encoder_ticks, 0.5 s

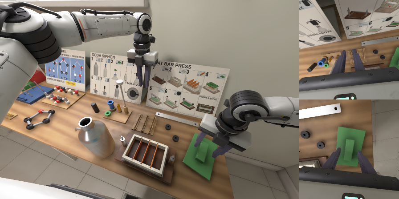R joints 103 47 -110 124 -88 76 -81, 362 -177 67, 0 0 -100, -40 -92 0, 62. L joints 111 17 -111 60 115 -88 30, 580 140 198, 0 -1 -100, -15 -99 0, 24. Torso joints 327. Base. Head 12 43. Camera 151 18 502, 72 15 -68, 21 -98 0
3223,2581,791,3463,1044,2913,1130,62,3314,2243,790,2728,3352,1041,2392,24,327,0,0,2048,2186,2537

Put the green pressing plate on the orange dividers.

3177,2571,767,3453,986,2879,1141,62,3314,2243,790,2729,3352,1042,2393,24,327,0,0,2048,2186,2537
